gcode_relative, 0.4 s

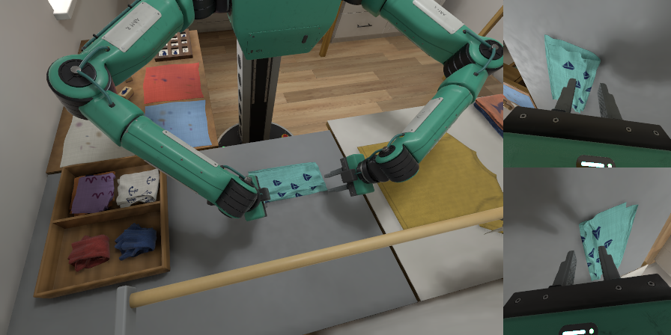R 556 -168 72, -29 41 -87, -95 -2 30, 36. L 553 60 71, -30 -40 -87, 95 -2 -32, 36. Base. Camera 826 -283 719, -50 15 -85, 24 97 3

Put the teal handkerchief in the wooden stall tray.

T1 G91 G1 X-2.0 Y3.6 Z16.6 A0.1 B-6.6 C6.3 S38.7
T2 G91 G1 X-14.9 Y-5.0 Z16.3 A4.7 B-6.8 C-9.1 S38.5
